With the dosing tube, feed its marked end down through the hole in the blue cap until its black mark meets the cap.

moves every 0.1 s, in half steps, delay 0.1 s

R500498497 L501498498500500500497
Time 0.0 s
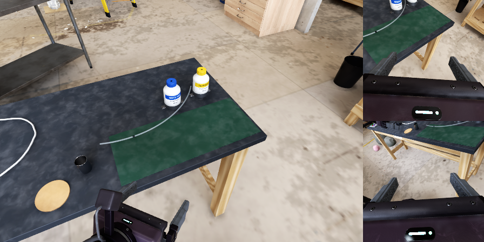C547 R624596286413543524535520591110e690542197 L491606298535553577592494462110e453498254

L504496511
L513492532499502502491
R502500497 L521490556498504503500
L526488575496504505494
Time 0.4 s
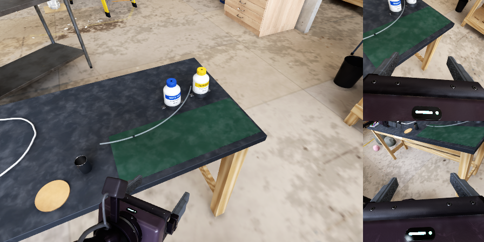C547 R624596286413543524535520591110e690542197 L494605305536554576592494461101e454495255

L528486586496504505500
L529484592496504505492
L522488594495506506500
L512490594491510508492
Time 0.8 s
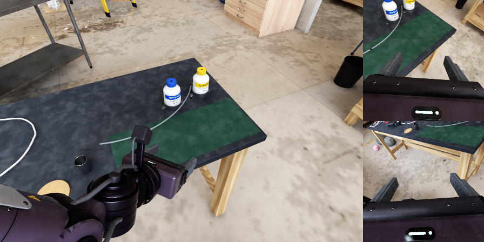C547 R624596286413543524535520591110e690542197 L500602326536558573591497458087e454493255

R500498497 L499494594489514512500
L485498594488516516491
L469496587485516516500
L458492579484516518500
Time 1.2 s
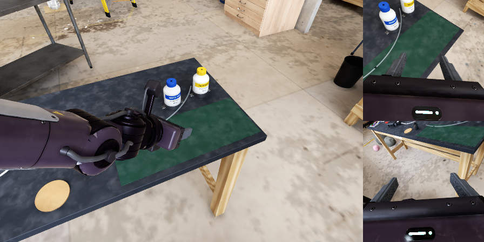C547 R624596286413543524535520591110e690542197 L497602348538568563585502448070e453499254

L451488565484518518493
L443482549484516518500
L440476537485514516494
L447474527486514515500
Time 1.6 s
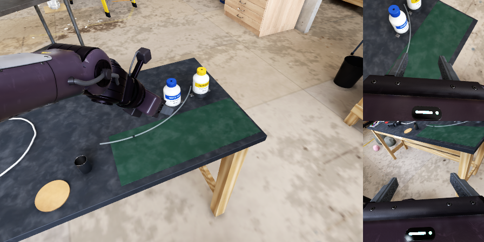C547 R624596286413543524535520591110e690542197 L484598361535579551578506437057e454517254

L454476521488514513500
L457478518489514512496
L455478516489512512500e549522565
L459478514490510513500e551508569
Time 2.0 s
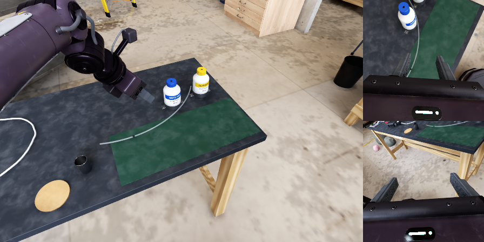C547 R624596286413543524535520591110e690542196 L474593367533585541570507429053e462525266

L464480511492510511500
L478484506495506506500
L493492500498502503500e515478524
Le501478508
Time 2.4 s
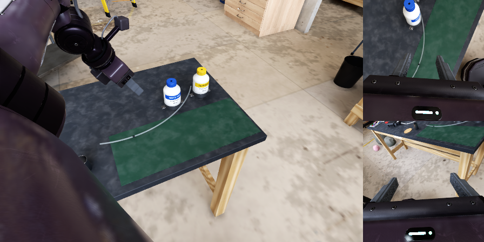C547 R624596287413543524535520591110e690542196 L469591370531588535566507425053e468521275

hold
Le499486502
Le496480502
hold
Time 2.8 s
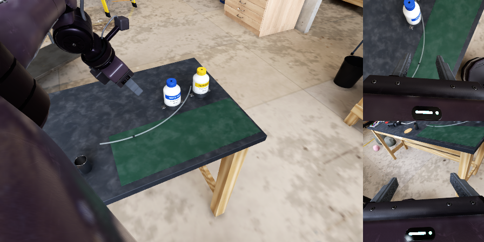C547 R624596286413543524535520591110e690542196 L469591370530589535566507425053e467517274

Le500486503
Le499480502
hold
Le502486504
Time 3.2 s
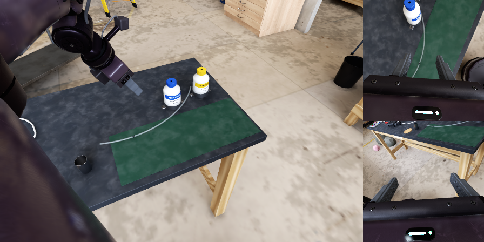C547 R624596286413543524535520591110e690542196 L469590370530588535566507425053e466514273

hold
Le502484504
Le502480504
L493494500499502502497
